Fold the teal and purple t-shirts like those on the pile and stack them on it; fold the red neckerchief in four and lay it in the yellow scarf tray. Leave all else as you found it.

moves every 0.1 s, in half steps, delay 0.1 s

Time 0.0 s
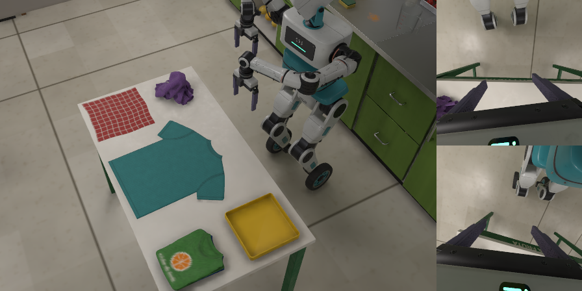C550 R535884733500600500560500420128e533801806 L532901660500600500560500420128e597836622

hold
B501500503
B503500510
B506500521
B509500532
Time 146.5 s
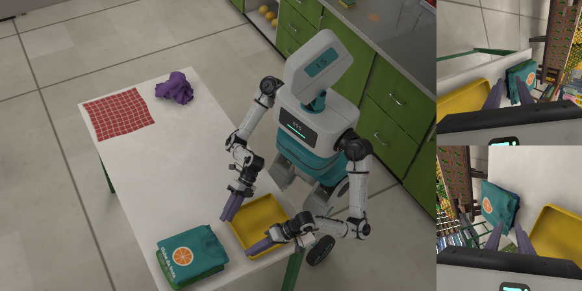C550 R508906492456567441559572538036e520904592 L532906455427567485442428462035e639903482

B484499552
B482499557
L502500500 B481499562
R502498500 L502500500 B480499567
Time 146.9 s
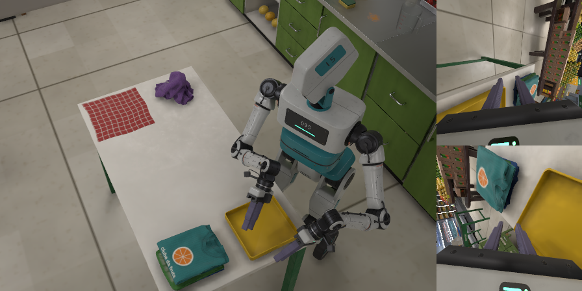C550 R532906482466567434552572547036e526904583 L561906450431567473449428453035e661902493

B478499572
B477499575
B476498577
R500500500 L500500500 B476498580
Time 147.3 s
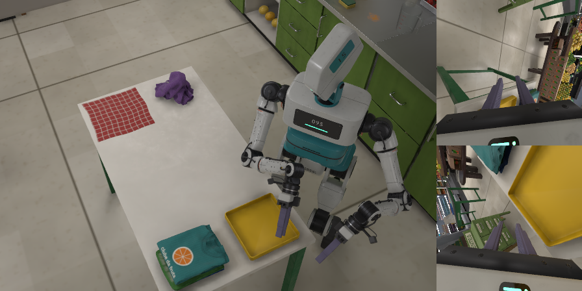C550 R566906475481567429540572557036e538904572 L602906450439567458460428443035e688902514

B475498582
B475498582
R500500500 B475498582
B475498582
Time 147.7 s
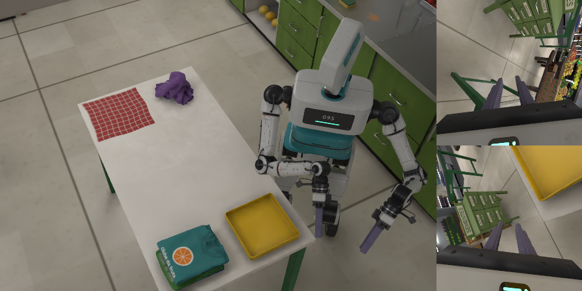C550 R604906476500567426524572565036e553904563 L645906461451567444476428435035e713902545

B475498581
B476498579
B477498576
B478499573
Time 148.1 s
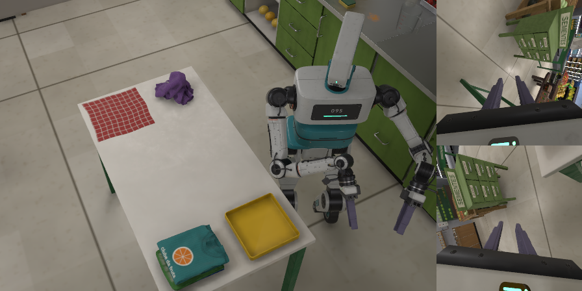C550 R640906486518567428507572569036e569904558 L684906482466567434492428431035e729902580

B479499569
B480499565
B482499560
R498500500 B483499555
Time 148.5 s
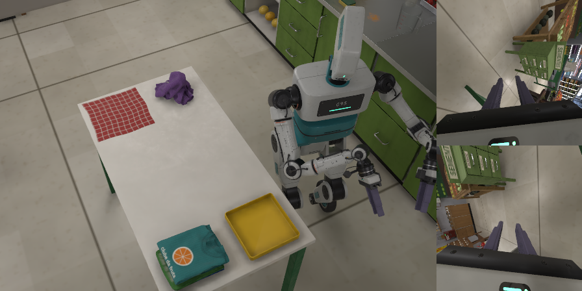C550 R668906502532567434493572569036e584904557 L712906507481567428507428431035e736903613

B485499549
L498500498 B487499543
B489500536
B491500529
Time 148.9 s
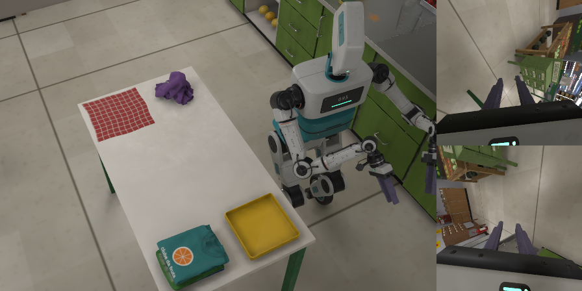C550 R685906516542567439483572568036e595904559 L727906527491567426517428433035e736902637

R498500500 B493500522
L498500500 B496500515
R498500498 L496500497 B498500508
L498502498 B499500500
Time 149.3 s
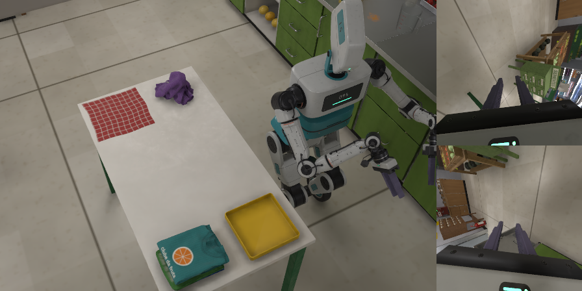C550 R692906522545567442479572566036e599904560 L733906536496567426521428434035e735903648

B499500493
B498500486
B497500479
R498500500 B496500473
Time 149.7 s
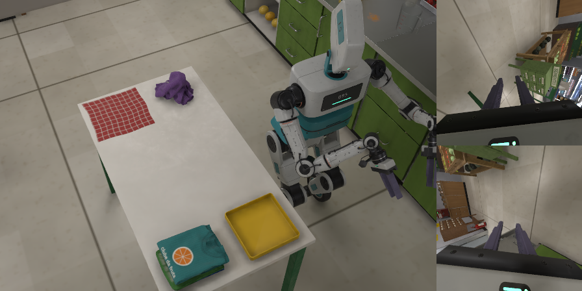C550 R688906521544567441481572567036e598904561 L729906533494567426519428433035e735903646

B495500467
L498500498 B494500460
B493500454
R498500500 B492501449
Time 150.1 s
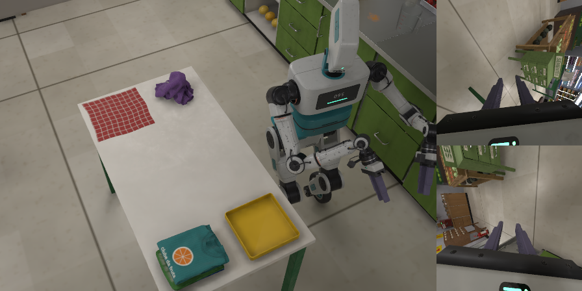C550 R672906516537567436488572569036e588904565 L715906523486567427512428431035e733903636

B491501444
R500500500500502500500 B491501439
L498498500 B491500434
B490500430
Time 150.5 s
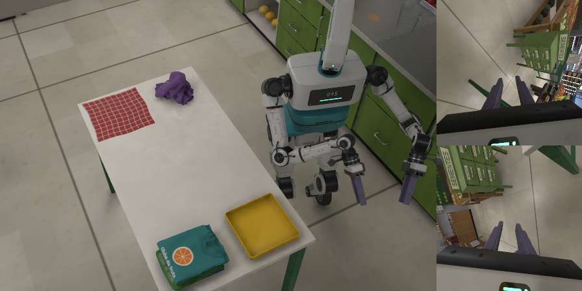C550 R647906512525567430501572570036e573904575 L690906512473567431499428430035e728903621

R498500500 L498500500500502500500 B489501426
B488501424
B488501421
B488501419
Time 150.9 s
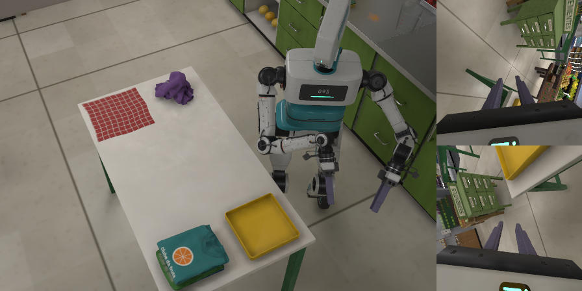C550 R613906514508567427517572568036e557904592 L656906504457567439483428432035e718902601

B488501418
B488501418
B488501417
B488501417
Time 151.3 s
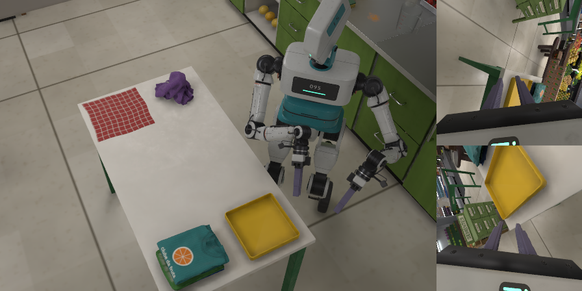C550 R579906525489567427534572561036e543904614 L617906504444567452466428439035e702902583

B488501418
B488501420
B489501422
B489501425
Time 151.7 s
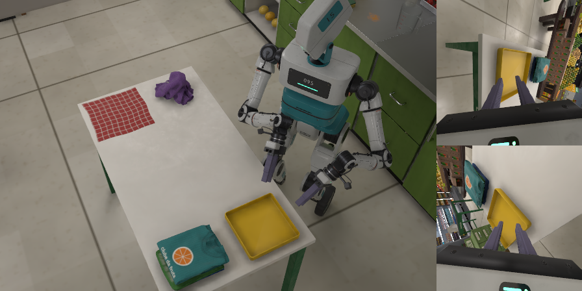C550 R548906544472567432548572551036e536904640 L580906515434567468452428449035e681902569

B489500428
B490500431
B491501435
B491501439
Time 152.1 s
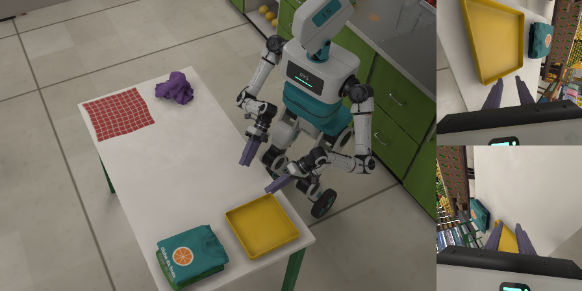C550 R525906567457567440558572539036e535904663 L550906531428567483442428461035e661902562

L502500498 B492500445
B493500450
R500500498 B493500456
B494500461
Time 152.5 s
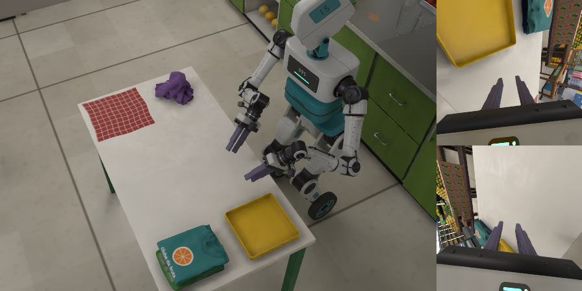C550 R512906587448567448563572529036e537904681 L531906547426567495437428471035e644902560

B495500468
B496500474
L502500498 B497500481
R502500498 B498500488
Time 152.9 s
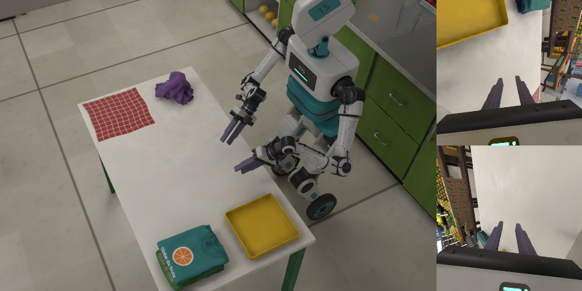C550 R506906599443567453566572523036e541904691 L521906558426567502434428477035e634902560

L502500498500498500500 B499500495
hold
hold
hold
R495498507502496498500
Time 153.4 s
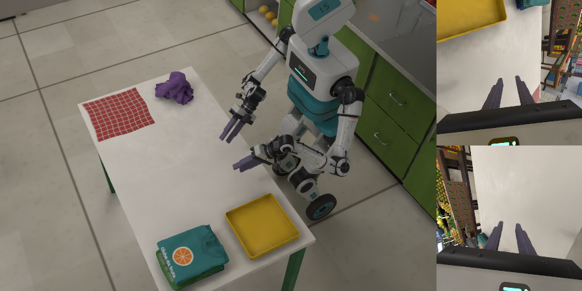C550 R506906600443567454566572522036e542904693 L520906559426567502434428478035e633902560

R490496517506494497503
R484496526509490495500
R479496533511486493504
R474496541515484492500
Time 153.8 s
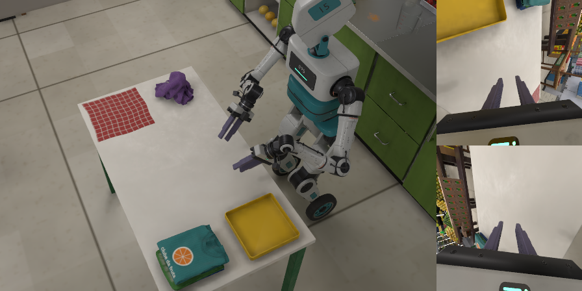C550 R504905604446570454567569528038e539903695 L520906559426567502434428478035e633902560

R471496548517480492500
R468496554519478491500
R468498558522476489505
R467498560522476489500
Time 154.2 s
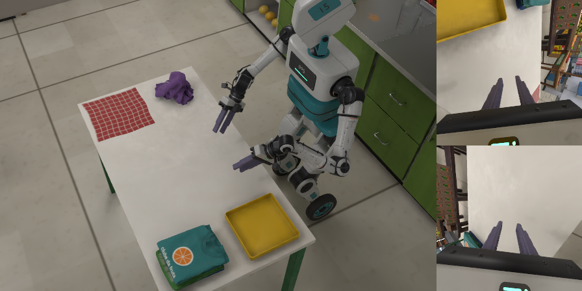C550 R498905614457579456565560546040e533899701 L520906559426567502434428478035e633902560

R469500560522476489500
R469500560522474489500e463458535
R470500558522474489504e455444544
R472500559524476489500e457438544
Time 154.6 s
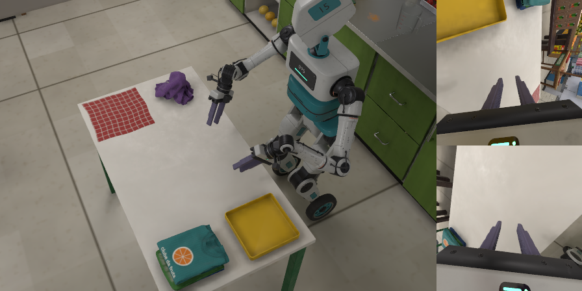C550 R491904627473589463558546567045e525891709 L520906559426567502434428478035e633902560

R474500559522476489500e464438541
R476502559521474493500e472442542
R476502557519472497500e478446543
R476504555514470498500e484454542
